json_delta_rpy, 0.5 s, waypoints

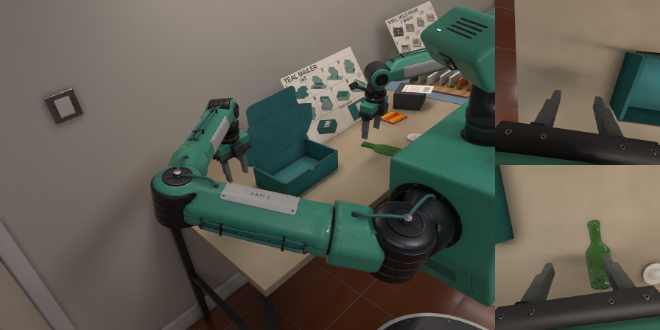R 523 -313 880, 10 1 -99, 13 -99 1, 73. L 634 197 931, 0 -1 -100, -1 -100 1, 50. Base. Camera -179 680 1543, 71 -46 -53, -62 -77 -17

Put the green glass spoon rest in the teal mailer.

{"right": {"position": {"x": -33.4, "y": -54.5, "z": -15.5}, "rotation": {"roll": -0.7, "pitch": 5.6, "yaw": 2.6}, "grip": 0.77}, "left": {"position": {"x": 0.0, "y": -1.4, "z": -0.4}, "rotation": {"roll": 0.6, "pitch": 0.1, "yaw": 0.0}}}
